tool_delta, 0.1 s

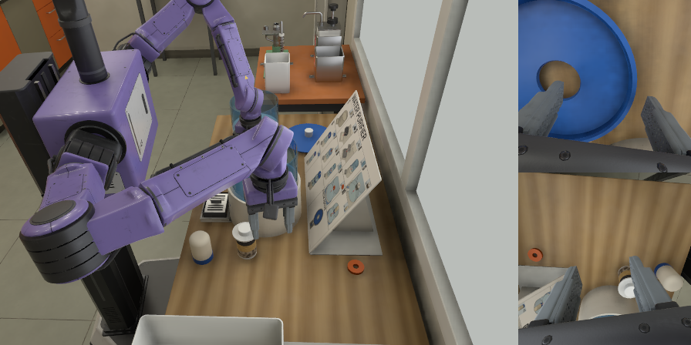R -4 599 551, 0 100 0, -98 0 -19, 58. L -59 799 1069, 0 100 0, 95 0 -32, 94. Base. Camera 850, -3 63 77, 100 5 0

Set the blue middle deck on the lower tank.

R500500500 L499500533 B500500500
